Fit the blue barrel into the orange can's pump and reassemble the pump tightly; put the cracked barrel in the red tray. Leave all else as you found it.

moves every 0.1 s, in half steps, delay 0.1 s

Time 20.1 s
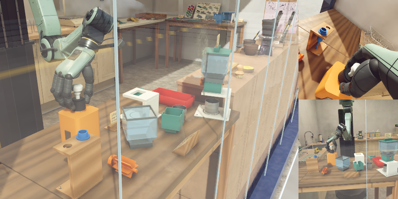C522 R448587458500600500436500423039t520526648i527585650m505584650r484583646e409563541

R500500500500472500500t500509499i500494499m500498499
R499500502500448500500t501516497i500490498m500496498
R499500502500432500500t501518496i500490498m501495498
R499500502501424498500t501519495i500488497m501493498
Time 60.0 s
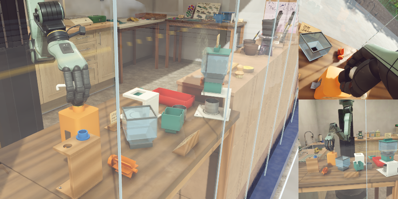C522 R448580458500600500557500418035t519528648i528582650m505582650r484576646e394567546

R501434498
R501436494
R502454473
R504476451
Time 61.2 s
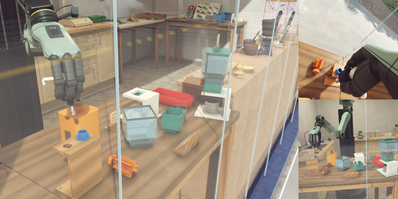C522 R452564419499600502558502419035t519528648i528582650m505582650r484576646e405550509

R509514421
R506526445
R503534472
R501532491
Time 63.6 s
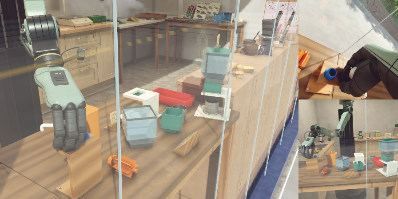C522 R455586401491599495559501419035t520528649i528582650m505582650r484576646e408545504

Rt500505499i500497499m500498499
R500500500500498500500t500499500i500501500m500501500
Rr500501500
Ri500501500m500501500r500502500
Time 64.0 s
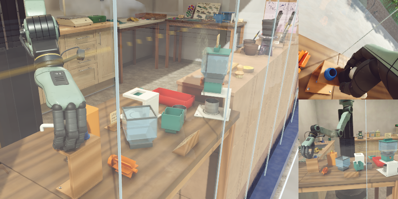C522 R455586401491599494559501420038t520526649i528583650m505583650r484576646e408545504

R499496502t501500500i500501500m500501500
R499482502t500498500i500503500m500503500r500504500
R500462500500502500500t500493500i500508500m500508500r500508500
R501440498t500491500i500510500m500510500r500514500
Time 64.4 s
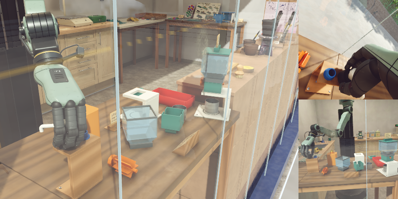C522 R454584401491599494559501419041t520525649i528586650m505585650r484579646e408545504

R501430503t500492500i499509500m500509500r500514500
R500436507499502497500t500496500r500511500
R497452512497504493500
R494470525494508487500
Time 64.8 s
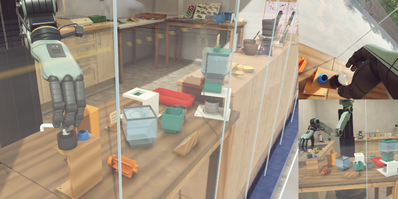C522 R455570402493600493558499418060t520517649i527596650m505595650r484595646e409543502

R492484535493510481500
R493492531492508483500
R495496520496506488500
R498500511499502494500
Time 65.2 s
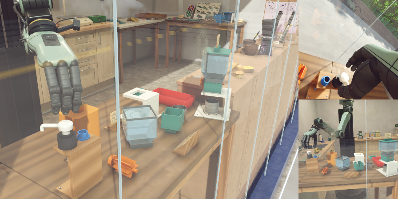C522 R454566408504599487552487415060t520516649i527596650m505596650r484596646e405550509

R501502503
R501500498500500500500
hold
hold
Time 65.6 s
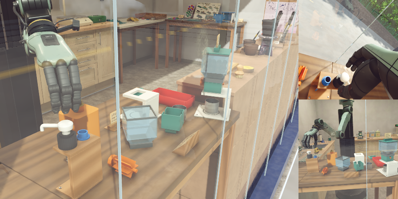C522 R454566408505599487551486415060t520516649i527596650m505596650r484596646e404551511

Rt499497501i499504501m501495497r500499499
Rt499488501i497514501m501475485r500482493
Rt500478500i495522500m502460462r501460473
Rt500476498i494522498m502466451r502457451
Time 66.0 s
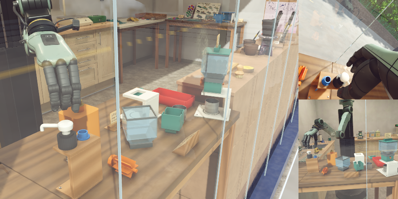C522 R454566408505599487551486415064t519509650i525605651m506579641r484585641e404551511

Rt501482498i496515497m502482461r503474447
Rt500491498m501497478r502490466
Rm501499490r501498487
Rm500500495r500500493
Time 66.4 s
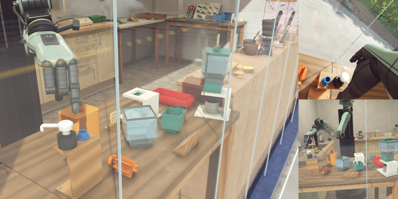C522 R454566408505599487551486415082t520487648i520625649m508553593r487548585e404551511

R501500503501500498500t500505501i500499500
R497500520505500496500t500509501i499495501
R492500540510500492500t500511501i499492501r500500499
R489498564516498486500t500511500i499490501
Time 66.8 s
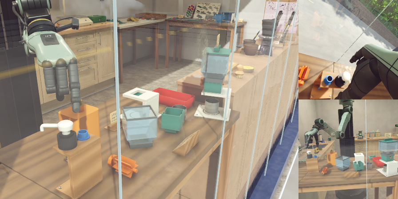C522 R453566411508599490551487415074t519494649i520621649m508553590r487549580e404552512

R485498582520498482500t500511500i500490500
R483500593521498480500t500511500i500490500
R484502596524498480500t500511500i500490500
R483504593525498478500t500511500i500490500
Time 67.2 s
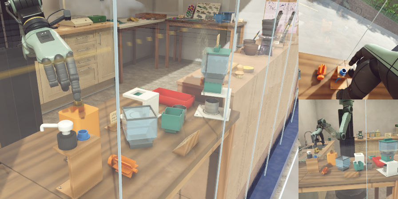C522 R451566427519598501550491414056t519506649i519609650m508553590r487549580e398558520

R484510587525498478500t500511500i500489500
R486520576523498481500t500510500i500489500
R489532568517498487500t500509500i500489500
R492546556t500509500i500489500
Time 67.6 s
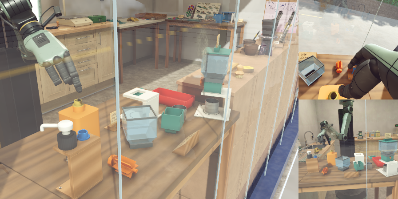C522 R448569448535592519551499414034t519521649i519594650m508553590r487549580e392563531

R493556545t500499500i500498500
R497552531t501506499i501491499m500500498r500500498
R498542515t500499500i500498500m501500500r500499500
R498534503t500503500i500496500m500500501r500500501
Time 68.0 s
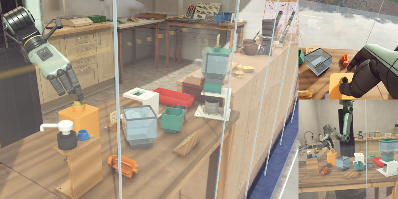C522 R447579457536591521551500414024t520526648i520586650m508552589r487549579e389567543

R500530500t500502500i500497500m500500501r500500501
R500518500t501512498i502488498m500500497r500501497
R500504500t500501500i500499500m500501500r500500499
R500498500500500500500t500505499i500496499m500500499
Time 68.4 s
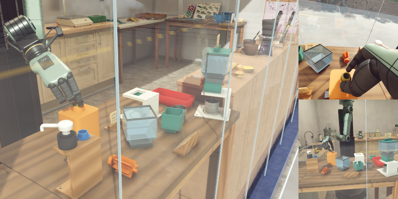C522 R447585457536591521551500414013t520533648i521578649m508552588r487549578e389568546

Rt499495501i498506501m500500502r500500502
Rt499498501i499501501
Rt500501501i500499501r500500501
Rt500504500
Rt500506500i501494500
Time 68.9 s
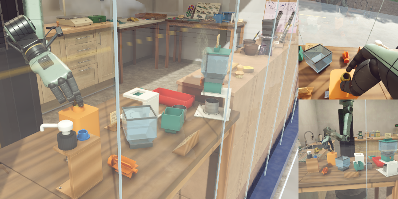C522 R447584457536591522551500414016t520531649i520580650m508552589r487549580e389568546

R500500500t500505500i501495500
Rt500504500i501495500
Rt500500499i500498500
Rt500504499i500495499m500500499r500500499
Rt501508498i501491497m500499496r500500496
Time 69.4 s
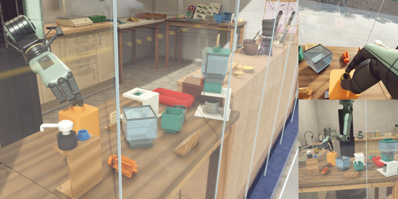C522 R447584457536591521551500414010t520535649i521576651m508552590r487548580e389568546

Rt501510498i502490497
R500496500t501511497i502490497m500500496r500500496
R500480500m500500496r500500497
R500460500m500500496r500500497
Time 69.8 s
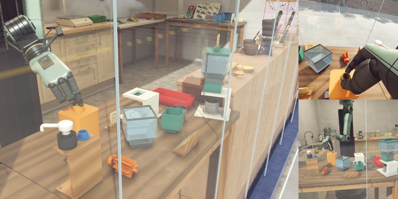C522 R447584457536591522551500414008t520536648i522574650m508552586r487549576e389568546

R500442500m500500496r500500497
R500428500m500500496r500501497
R500410500
R500400500m500500496r500501497
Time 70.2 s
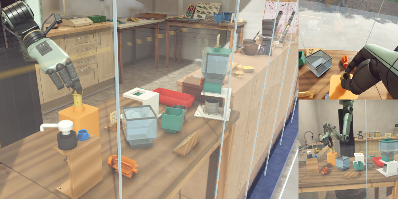C522 R447572457536591521551500414008t520536648i522575650m508552580r487549572e390566541

R500398500
R503406502501498498500
R512430515498492499500m500502499r500501498
R523458531493484500500
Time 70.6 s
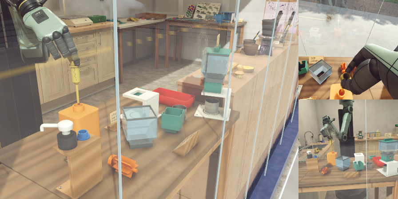C522 R447551457536591521551499414008t520536648i522575650m508552577r487550569e393562528

R542484554486470501500
R560498574478458501500
R567504586476454501500
R569504587474454500500
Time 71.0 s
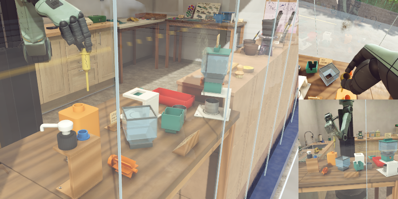C522 R455546468531593518568491427009t520536648i522575650m508554576r487551568e396562529

R568506588475454499500
R566506587477454500500
R566508587477454500500
R569508587475454499500
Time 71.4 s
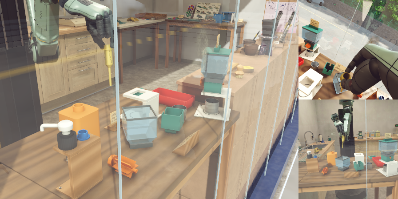C522 R470547487525596509588481457009t520536648i522575650m508554576r487551567e400565538

R568510588474452500500
R568510588476452501500
R566510587477452500500
R566510587475452499500
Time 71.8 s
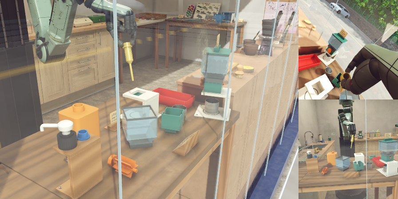C522 R485549506523597499597477495009t520536648i522575650m508554576r487551567e404565544

R566512587475452499500
R566512587477452500500
R567512586477454500500
R565514585475454499500
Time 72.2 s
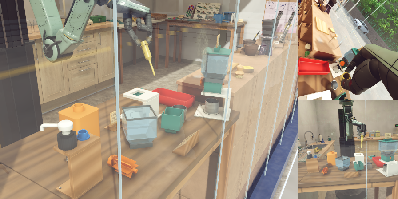C522 R499551525524596488592481534009t520536648i522575650m508554576r487551567e411565548

R560520579474452500500
R552526572476454501500
R547538561481462500500
R540554550487474499500
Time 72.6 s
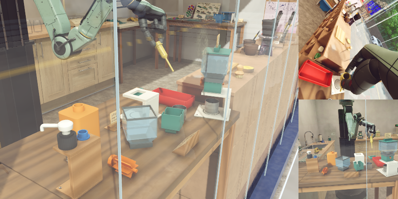C522 R512555542529593479574492566009t520537648i522575650m508554576r487551567e419563552

R530570539492484498500
R522578530496488500500
R517582522496490500500
R515582518496490500500
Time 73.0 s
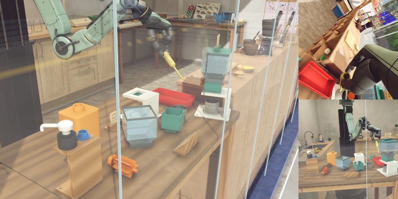C522 R520569551532592476563498577009t520537648i522575650m508554576r487551567e417564557

R511568513497492498500
R507548511497494498500
R502524504
R500506500
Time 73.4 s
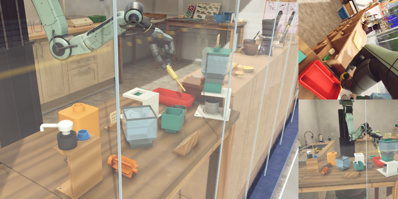C522 R522584554534591476558500581009t520537648i522575650m508554576r487551567e413565559

hold
hold
R501518498t502509498r500501500
R499538497t501508499i500492498
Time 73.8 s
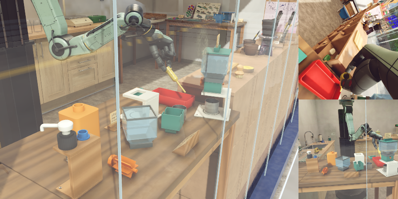C522 R522585554535591475558500581009t520537648i522575650m508554576r487551567e412565559

R498552496t501507499
R498556496i500493498
R494556501i501493498
R490552505t500507498
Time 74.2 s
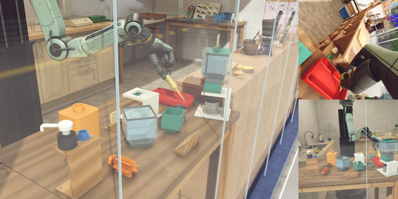C522 R522595554534591476558500581009t521536649i521575650m508554576r487552567e409566560

R484546511t500506498
R480542514r500500501
R479544515
R483542513
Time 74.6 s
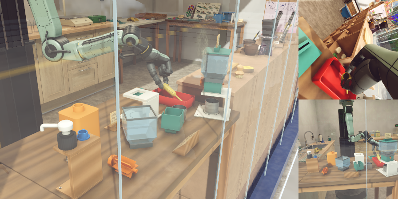C522 R519606556534591475558500581010t520536649i521575650m508554576r487552568e403568561

R487538511i501494499m500500501
R491532506
R493520503
hold
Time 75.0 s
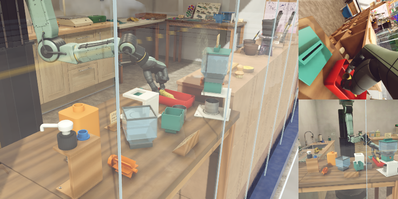C522 R516614558534591475558500581009t520536648i521575650m508554577r487552568e399569563

hold
hold
Rt500505499i500495499
Rt500502500i500498500
Rt500499500i500501500
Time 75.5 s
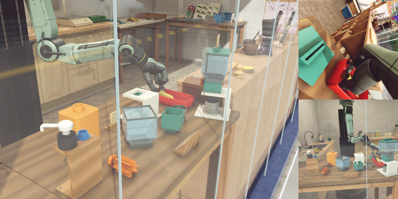C522 R516615558535591475558500581010t520536648i521575650m509554577r487552568e398569563

hold
Rt500499500
Rt500499500i500501500
Rt500497500i499503500
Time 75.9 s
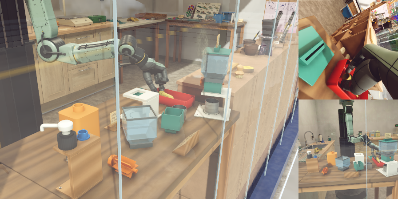C522 R516615558535591475558500581012t520534649i521577650m508554577r487552568e398569563

Rt500497500
Ri499504500m500500502r500499503
Rt500499500i500502500m500499508r500498507
Rm500500506r500497508
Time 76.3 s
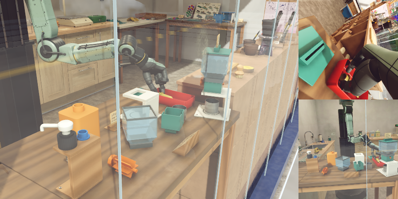C522 R516615558535591475558500581017t520531649i520580651m509554578r487551570e398569563

Rm500500503r500499506
R500496500m499498505r500499504
R500480500m499498505r500500503
R500460500
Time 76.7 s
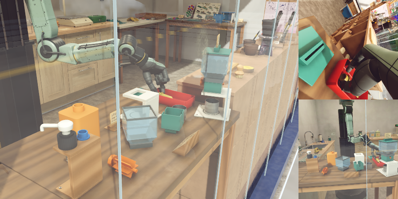C522 R516614558534591475558500581016t520531649i520581651m508552585r487549578e398569563

R500442500m500501502
R500428500m500501502
R500412500
R501400498
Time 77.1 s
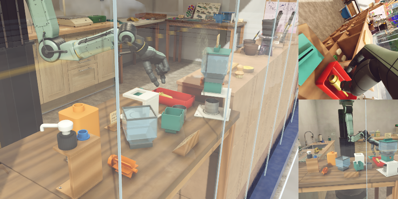C522 R516600558535590475558500581016t520531649i520581651m508552589r487549579e400568562

R500394496
R497394489
R490400470
R484412450502504501500
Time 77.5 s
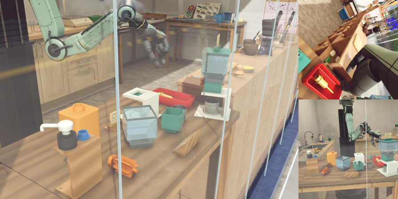C522 R515577556535590475558500581016t520531649i520581651m508552589r487549579e408567560

R474434428501514503500
R467458412499526502500
R465480404499528502500
R465494401500526500500
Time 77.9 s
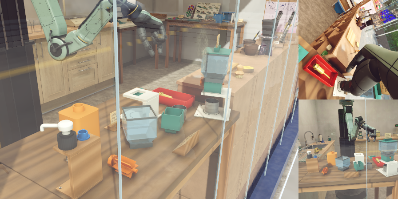C522 R509564540531591471568499573016t520531649i520581651m508552589r487549579e412565555

R464498398500524500500
R465500396499524502500
R465502396499522502500
R464502398499522502500
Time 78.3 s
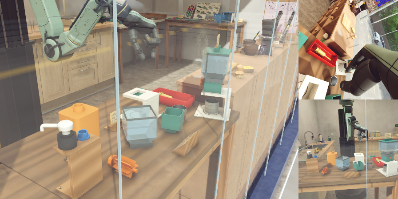C522 R501564518526591467580499560016t520531649i520581651m508552589r487549579e409565550

R463500400497522501500
R463500400497522501500
R464500398499524502500
R464500398499524502500
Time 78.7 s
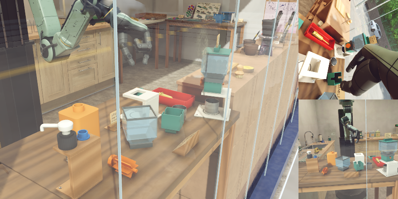C522 R492564495520591463589499546016t520531649i520581651m508552589r487549579e408565544

R464500398497522501500
R465502401497522501500
R465500401500522500500
R463498400500522500500
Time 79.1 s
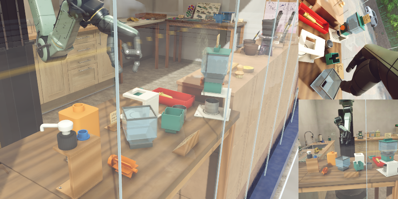C522 R485564476514591461594500533016t520531649i520581651m508552589r487549579e407563537

R464500398497522501500
R466500399497522501500
R465500401497522501500
R465500401497522501500
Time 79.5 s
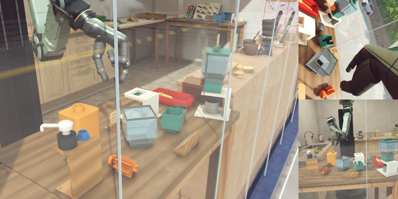C522 R477564453507591459599500517016t520531649i520581651m508552589r487549579e407559527

R466500399498522499500
R466498399500524500500
R465500401499526502500
R468506407497526501500
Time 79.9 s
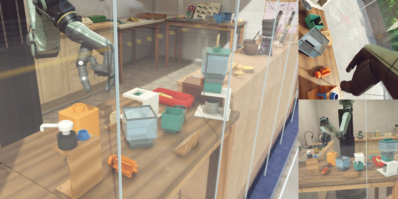C522 R467564428499591459600500497016t520531649i520581651m508552589r487549579e407554517

R474524423497520501500
R481542444498510499500
R489560465
R495570485
